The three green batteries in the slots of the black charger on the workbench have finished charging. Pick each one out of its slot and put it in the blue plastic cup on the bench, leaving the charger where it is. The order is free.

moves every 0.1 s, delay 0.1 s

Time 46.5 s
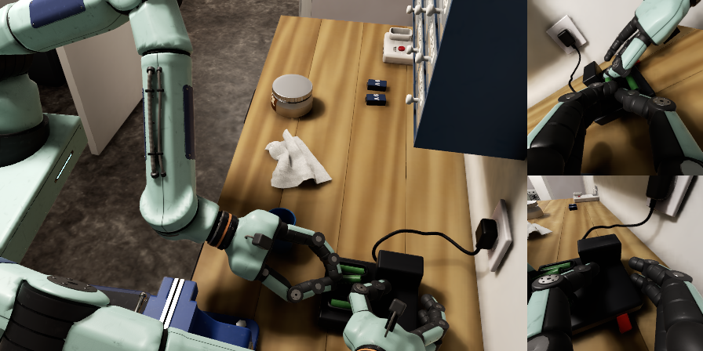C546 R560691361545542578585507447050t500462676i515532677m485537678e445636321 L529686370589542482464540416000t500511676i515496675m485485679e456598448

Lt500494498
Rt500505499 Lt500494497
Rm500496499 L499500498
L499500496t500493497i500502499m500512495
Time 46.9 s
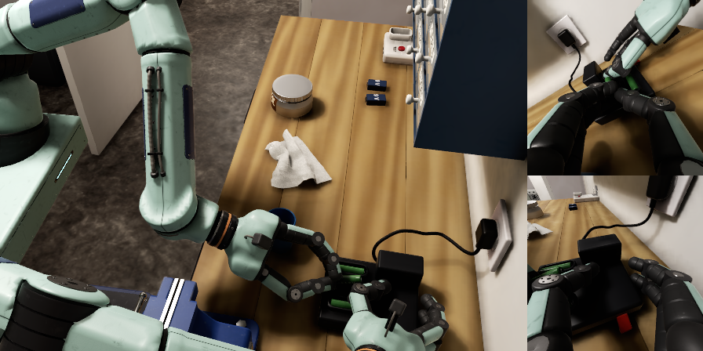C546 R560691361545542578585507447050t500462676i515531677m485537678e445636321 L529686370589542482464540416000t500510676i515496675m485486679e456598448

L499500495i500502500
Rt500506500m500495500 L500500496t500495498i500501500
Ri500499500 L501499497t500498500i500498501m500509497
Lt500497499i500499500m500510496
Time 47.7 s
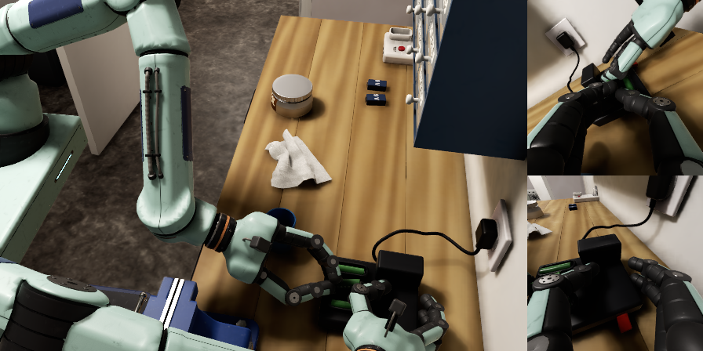C546 R560691361546542578585507447049t500462676i515530677m485537678e445636321 L528685368589542482464540416000t500512676i515494676m485488678e456598447

Lt500497499m500504499
L501501501t500499500m500501500
Rt500504500 Lt500501500m500500499
Rm500497499 L501501502m500499500
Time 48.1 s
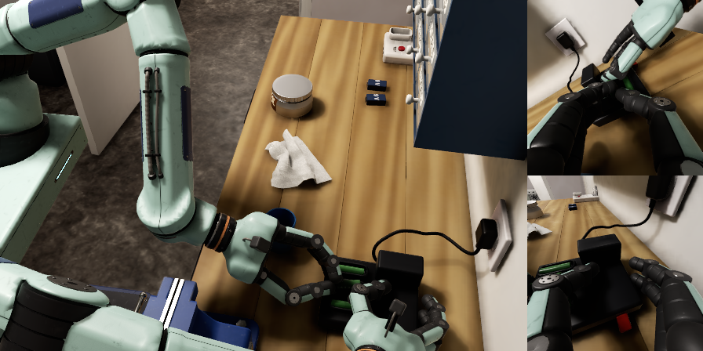C546 R560691361546542578585507447051t500462677i515532678m485537678e445636321 L528685368589542482464540416000t500512677i515493677m485487679e456598447

Rt500503500 L501501502t500501500i500499500
Lt500501500i500498500m500499500
Ri500501500m500498500 Lt500504500i500496500m500497500
Rt500502500 Lt500506500i500492501m500495500
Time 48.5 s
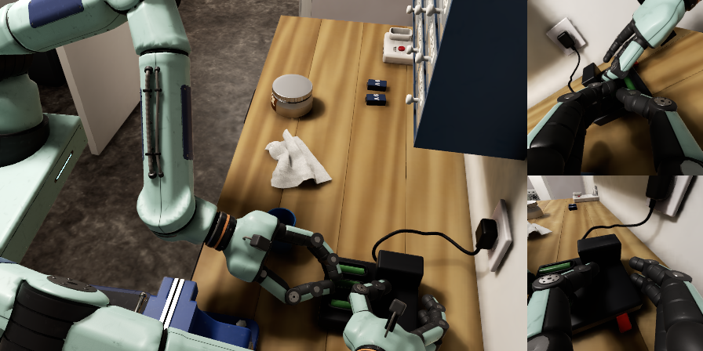C546 R560691361546542578585507447051t500462677i515532678m485537678e445636321 L528685369589542482464540416001t500513677i515493677m485486679e456598447

Li500492501m500496500
Li500493501m500498500
Rt500503500 L502501500500499500500
Ri500499500 L505502499499497497500e502508495
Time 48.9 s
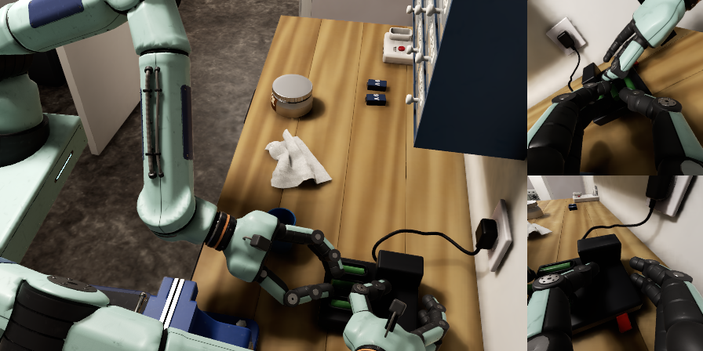C546 R560691361546542578585507447051t500462677i515533678m485537678e445636321 L528685369589542482464540416013t500519677i515485678m485482679e456598447

L507504499498496495500e504513492
L505506499499497497500e503511493
L503506500t500499500i500502500m500503499
Ri500501500 L501506500t500496501i500505500m500506500
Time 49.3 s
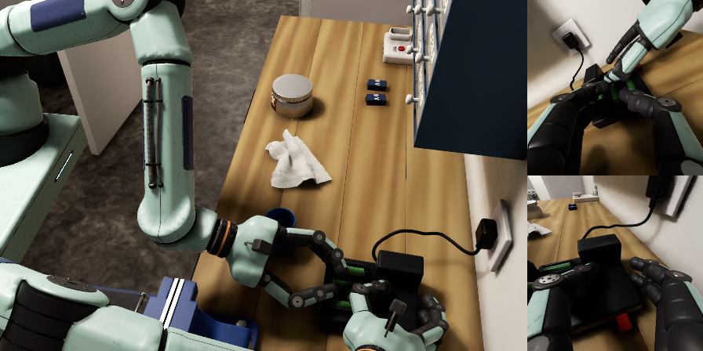C546 R560691361546542578585507447051t500462677i515533678m485538678e445636321 L530686368591537485469540414013t500518676i515483678m485482679e457601445

Rt500502500 Lt500497501
L502506501t500497501i500505500m500505500
Lt500501500i500505500m500501499
L502506500i500505500
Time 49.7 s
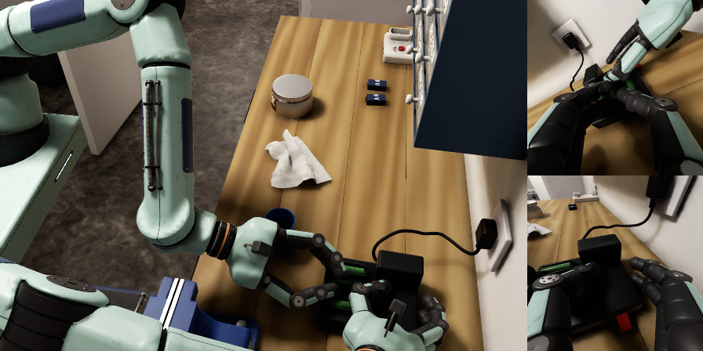C546 R560691361546542578585507447051t500462677i515533678m485538679e445636321 L530686368592537485469540414005t500514677i515487678m485485679e457602445

Lt500499500i500501500m500503499
L501505501t500496499i500501499m500506499
Lt500493498i500503498m500509498
L502504501t500492497i500505498m500510497
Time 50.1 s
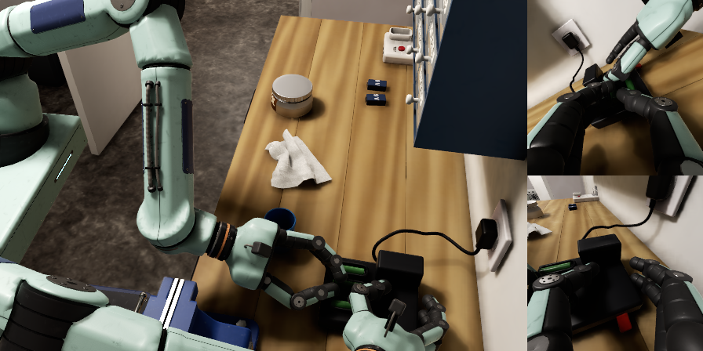C546 R560691361546542578585507447051t500462677i515533678m485538679e445636321 L530686368592537485470541414003t500513676i515491678m485484679e457602444

L502502501500500500500i500504498
L501500501
L501499500t500493497m500511496
L500498500
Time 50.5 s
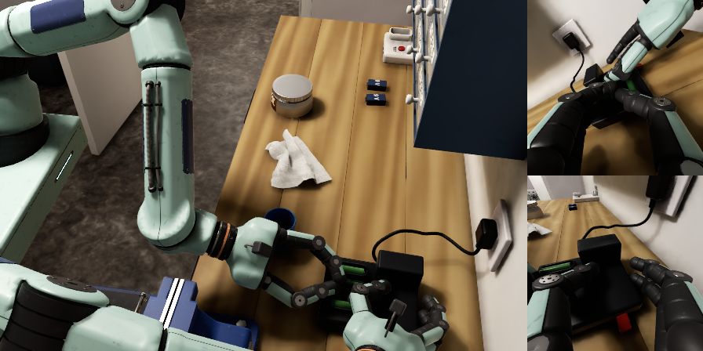C546 R560691361546542578585507447051t500461677i515533678m485537679e445636321 L530686368592537485470541414000t500511676i515495676m485485679e457602444

hold
hold
hold
L499498500
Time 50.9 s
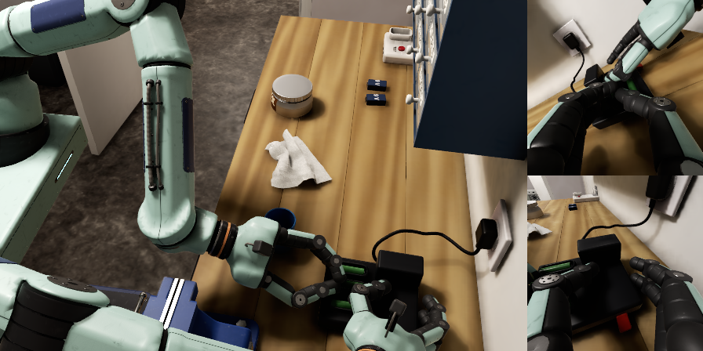C546 R560691361546542578585507447051t500461677i515533678m485537679e445636321 L530686368592537485470541414000t500511676i515495675m485486679e457601445

L497497500t500494498i500501500
L496496500t500498499i500499501m500506498
L496496500t500500501i500499501m500502500
L499497500t500499500i500500501m500501500
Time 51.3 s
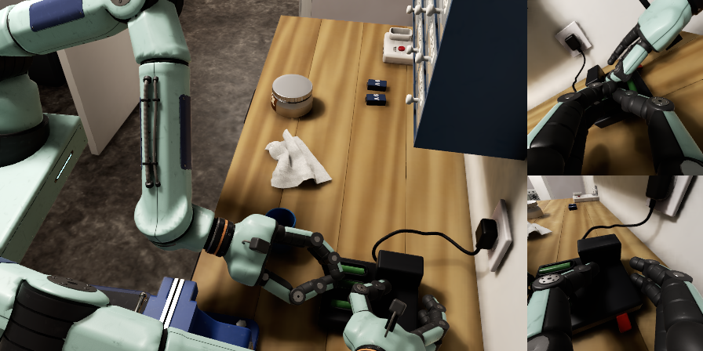C546 R560691361546542578585507447051t500462677i515533678m485537679e445636321 L529684369592537485470541414000t500507674i515494676m485492677e456600445

Lt500498500i500501500
Lt500496498i500503499m500503499
Lt500495498i500504499m500504499
Lt500495498
Lt500498499i500502499m500502499
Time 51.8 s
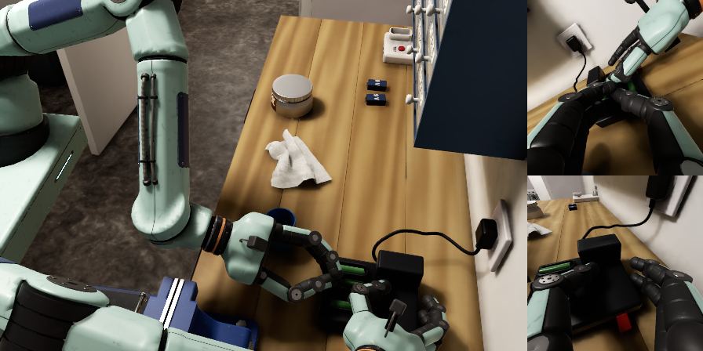C546 R560691361546542578585507447051t500462677i515533678m485537679e445636321 L528683369592537485470541414000t500507675i515494677m485494677e456599445

R501501500500500500500 Lt500501500i500499500m500499500
Li500500501
Li500500501
Rt500502500i500499500 Lt500499500i500501500
Rm500498500
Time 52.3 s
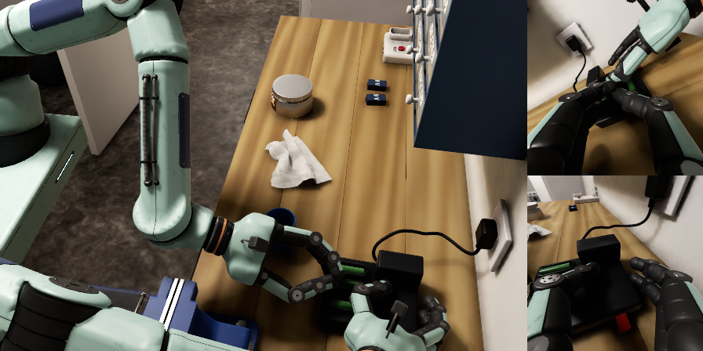C546 R560691361545542579585508447050t500463677i515533678m485537678e445637321 L529683369592537485470541414000t500508675i515494678m485493677e456599445

hold
L502500500500502500500t500501500i500499500m500499500
L505500501501506501500t500506501i500493500m500494501
L507500501501506501500t500512501i500488500m500490501e502497511
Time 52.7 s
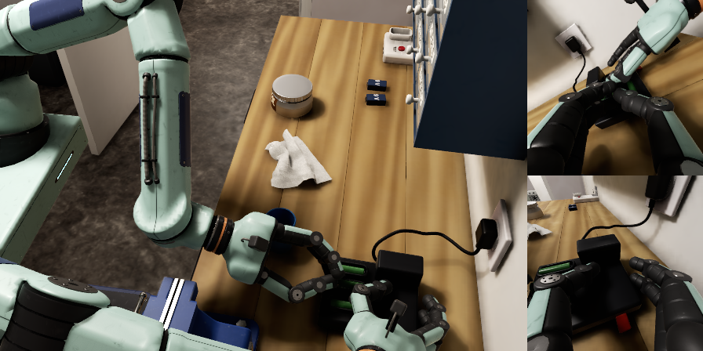C546 R560691361546542579585507447049t500463677i515533678m485537679e445636321 L529683368591537483468541415000t500508675i515494677m485492677e456599446

L507501501t500512501i500488501m500489501e500497505
L505501499
Ri500501500 L505502499
Rt500501500 L504502500
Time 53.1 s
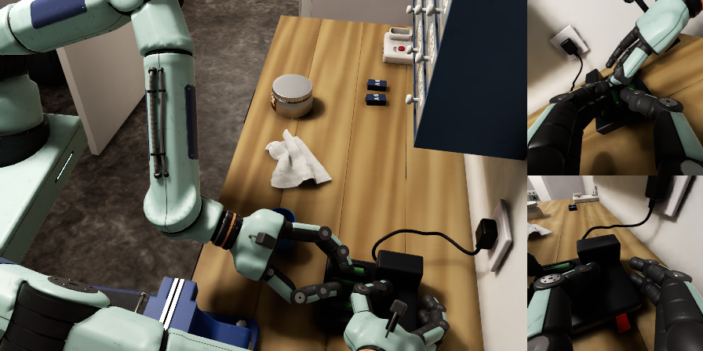C546 R560691361546542579585507447049t500463677i515533678m485536679e445636321 L532684368590538480464541416016t500521677i515482678m485481678e457598448

Li500499500
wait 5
L499500500
hold
hold
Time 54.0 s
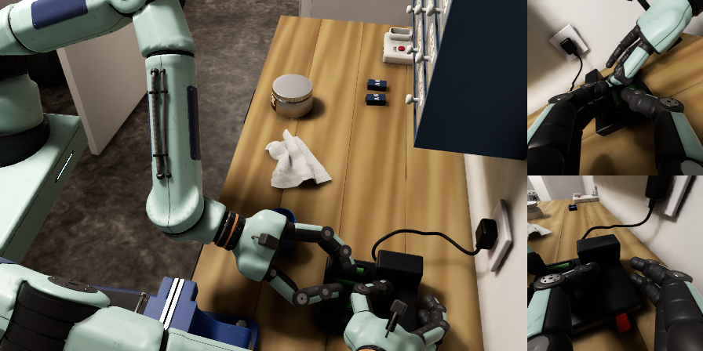C546 R560691361546542579585507447049t500463677i515533678m485536679e445636321 L532684368590538480464541416018t500521677i515481678m485480678e457599448

L500501500i500501500m500501500
L500504501500497500500t500499500
L499507501500494500500t500495499i500504499m500504499
L499508500500495499500t500499500i500501500m500501500
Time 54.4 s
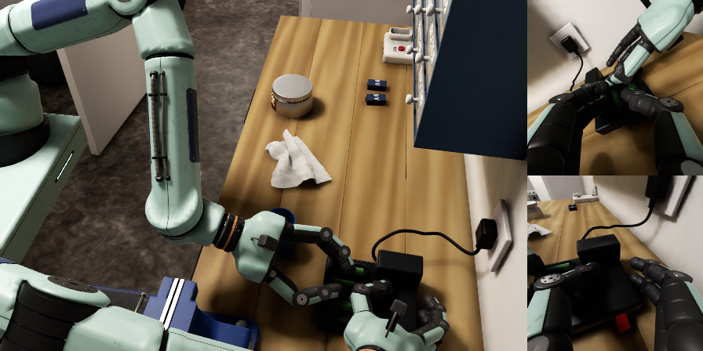C546 R560691361546542579585507447049t500463677i515533678m485536679e445636321 L532685369591538482466541415017t500521677i515481678m485481678e457599447

L500506500t500496499i500504499m500503499
L500505501t500494498i500506498m500506498
L500506500t500491496i500509497m500509497
Lt500492497
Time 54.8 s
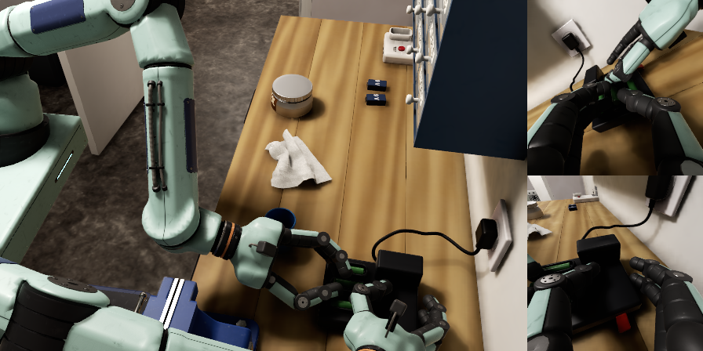C546 R560691361546542579585507447049t500463677i515533678m485536679e445636321 L532686368592537485469541414005t500514674i515486677m485485677e457601444

L500503500i500505498m500508497
hold
Li500502500m500509498
L498502501500500501500m500509497
